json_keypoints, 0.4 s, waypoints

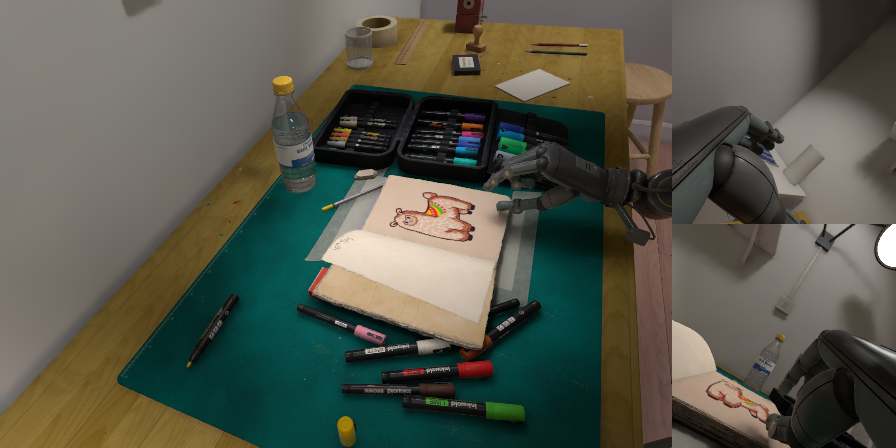R 309 -568 60, 71 -41 -58, 47 -34 81, 15, tips 18 33 147, 18 79 149, 7 52 88, -12 48 79, -25 46 71. L 648 353 252, 68 -73 0, -72 -67 -20, 114, tips 18 13 147, 25 -124 148, 5 -124 149, -15 -125 145, -33 -123 122. Camera 673 -24 589, -9 -72 -68, -97 21 -9
{"right": {"points": [224.8, -518.9, 129.4, 301.3, -562.3, 46.0, 317.4, -574.2, 74.2], "thumb": [18.2, 32.9, 147.5], "index": [18.1, 78.7, 149.0], "middle": [7.4, 51.7, 88.4], "ring": [-11.6, 47.6, 78.7], "little": [-24.9, 46.3, 70.8]}, "left": {"points": [565.9, 441.1, 252.1, 599.4, 308.5, 238.9, 695.8, 398.1, 265.5], "thumb": [17.9, 12.6, 147.0], "index": [25.1, -124.1, 148.4], "middle": [4.7, -124.5, 149.1], "ring": [-14.9, -125.3, 144.7], "little": [-33.4, -123.0, 122.4]}}

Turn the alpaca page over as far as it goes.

{"right": {"points": [223.5, -531.4, 144.4, 284.5, -563.1, 44.5, 305.1, -578.4, 68.0], "thumb": [18.1, 32.9, 147.4], "index": [17.4, 78.4, 149.1], "middle": [6.6, 52.0, 88.3], "ring": [-11.7, 47.6, 78.8], "little": [-25.3, 46.4, 70.8]}}
